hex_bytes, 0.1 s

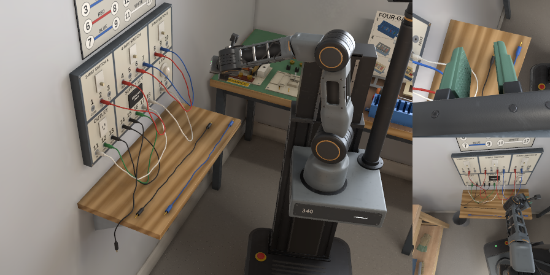R 79 928 1581, -10 63 77, 99 14 1, 30. Base. Camera 1213, 2 62 79, 100 -3 0

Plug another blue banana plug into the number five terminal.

7F38AA8C574B826862AE3800800800
